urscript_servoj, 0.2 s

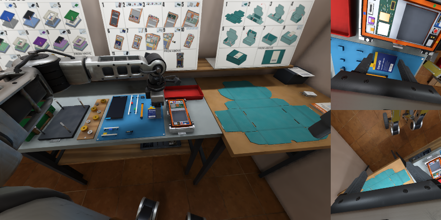R joints 122 69 -86 126 -60 109 -117, 295 -260 246, 0 0 -100, 0 100 0, 110. L joints 86 36 -92 93 -94 86 -13, 474 151 33, 0 0 -100, -94 -34 0, 70. Torso joints 354. Base. Head 15 45. Camera 118 21 407, 68 18 -71, 26 -97 0
servoj([2.1223, 1.1980, -1.5074, 2.2023, -1.0466, 1.9005, -2.0406]) # right
rq_move(0) # right
servoj([1.4942, 0.6285, -1.6058, 1.6242, -1.6388, 1.4942, -0.2261]) # left
rq_move(93) # left
set_torso([0.354])
set_base([0.000, 0.000, 0.0000])
set_head([0.2614, 0.7858])

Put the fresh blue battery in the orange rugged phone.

servoj([1.4808, 0.6262, -1.6122, 1.6178, -1.6507, 1.4795, -0.2288]) # left
set_base([0.000, 0.000, -0.0002])
